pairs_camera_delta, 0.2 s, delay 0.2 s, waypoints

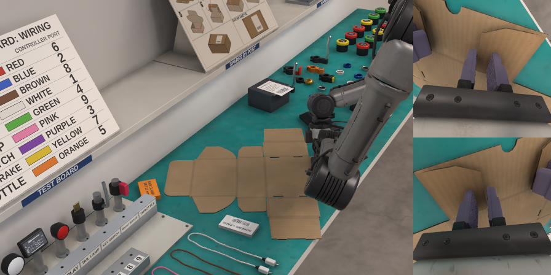R 357 70 1804, 3 98 18, -6 18 -98, 18. L 352 126 1710, 6 63 77, -3 77 -63, 20. Base. Camera 1816, -5 -86 -51

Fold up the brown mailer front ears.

R: position x=-18 y=-79 z=-4 rotation rx=+18.5 ry=+0.0 rz=-1.1 grip=+2 | L: position x=-22 y=-44 z=-65 rotation rx=-18.4 ry=+0.3 rz=+1.2 grip=+1 | base forward=+0 left=+0 turn_left=+0.0
